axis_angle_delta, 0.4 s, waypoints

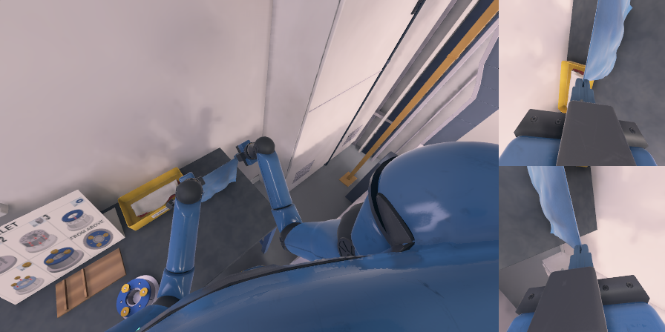R 599 -179 254, 57 27 -77, 75 20 63, 2. L 540 41 253, 64 0 -77, -75 -20 -63, 2. Base. Camera 98 -28 906, 54 -22 -81, -38 -92 0

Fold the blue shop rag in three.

right position: -3.0 -0.8 -1.6; rotation: -0.24 0.97 -0.02 2.3; gripper: 0.2
left position: -2.9 -0.7 -1.5; rotation: -0.16 0.99 0.00 2.7; gripper: 0.0
base: 0.0 0.0 0.0
